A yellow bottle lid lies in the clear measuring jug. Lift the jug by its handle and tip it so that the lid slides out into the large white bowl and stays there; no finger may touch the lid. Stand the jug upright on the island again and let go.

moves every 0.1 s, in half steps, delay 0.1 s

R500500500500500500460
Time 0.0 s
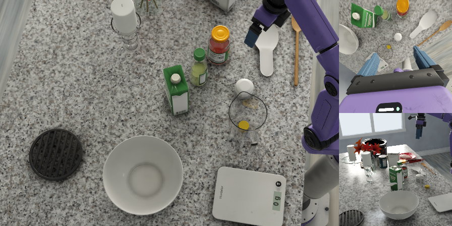C569 R550786419486599499564510576094e591758368

R498504494500492500460
R495512486498476498460
R490522471496454494460
R487532457495434492476
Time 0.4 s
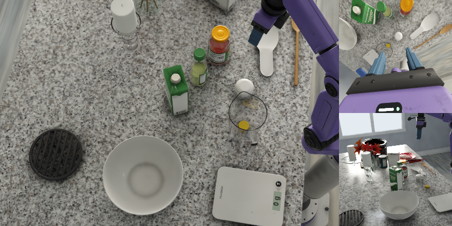C569 R549789416489599495549510587054e591758367

R484538447494420494500
R482540443490414495500
R479540439490412495500
R477540440488412495500
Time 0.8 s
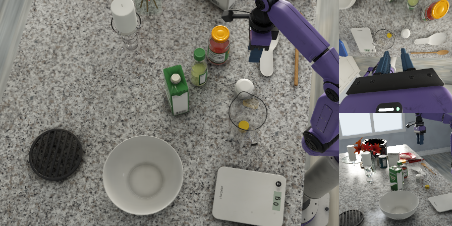C569 R545798403500599485487515598031e590758365

R477540440486412495500
R477540440484412495500
R480538441482412497500
R480538441480414498500
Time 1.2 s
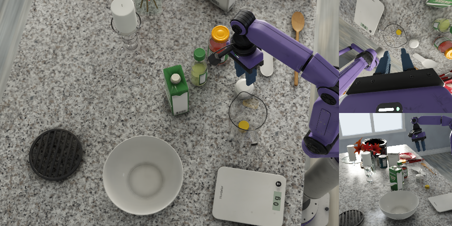C569 R540807390517596479429527566031e586758364

R480540443480414496500
R480540443478414496500
R480538445474416496500
R482540447471416494500
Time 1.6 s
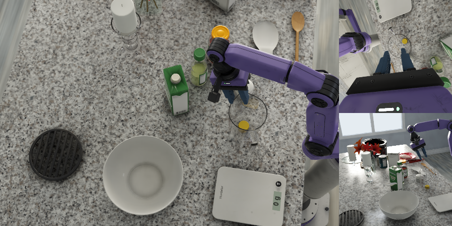C569 R536816377535591479407536504031e578760363

R484542449471416492500
R486540451469418492500
R489540455467418490500
R491542459465418489500
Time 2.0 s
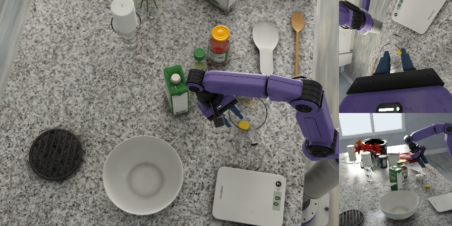C569 R533825366553584487429535439031e568763361

R493544462465420487500
R497544466463422485500
R502544470462424481500
R504544476462428479500
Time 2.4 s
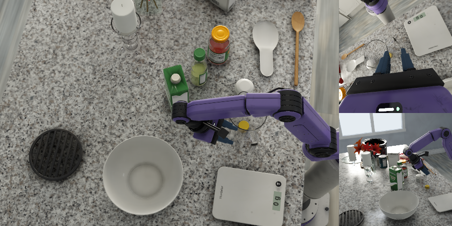C569 R532835359567574502482518403031e557769356

R505538482469442482500
R505528490477458488500
R504514496487476493500
R500506500496492496500
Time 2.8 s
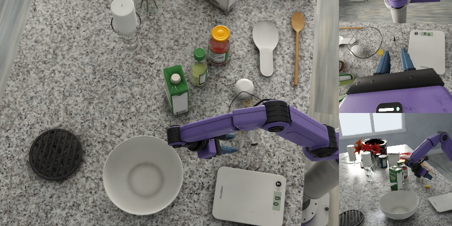C569 R533841356572568513517501401031e552772352

R500500500
hold
R500500500
R504508502
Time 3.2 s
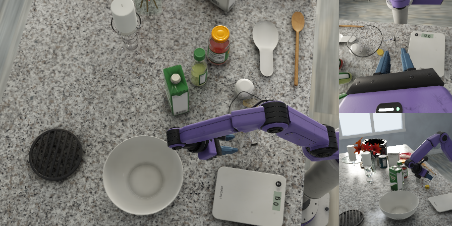C569 R533841356573567513517500401031e552772352

R512520503500500496500
R526536504501500492500
R539556507501500490500
R547560509501500488500
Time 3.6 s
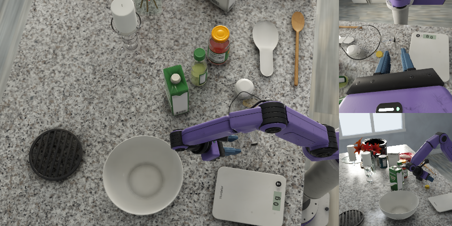C569 R539850357576563513517500402031e550774352

R553554510503500488500
R551542510501500492500
R543532509
R535524505500500500500
